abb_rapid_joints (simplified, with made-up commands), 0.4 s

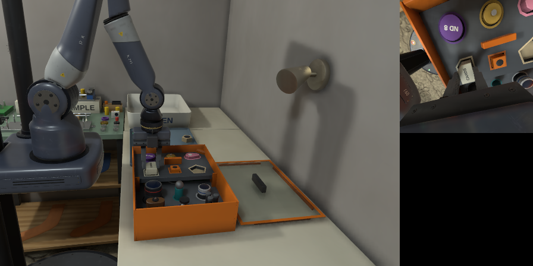R joints 6 30 124 0 26 -96, 330 -30 97, -1 0 -100, 100 -1 -1, 33. Torso joints 503. Base. Camera 269 -869 533, 23 90 -36, 97 -22 7
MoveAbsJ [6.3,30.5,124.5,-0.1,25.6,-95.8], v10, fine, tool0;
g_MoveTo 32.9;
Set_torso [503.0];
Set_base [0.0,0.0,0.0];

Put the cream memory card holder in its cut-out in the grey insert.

MoveAbsJ [6.1,32.4,124.5,-0.1,23.6,-95.5], v30, fine, tool0;
g_MoveTo 21.7;
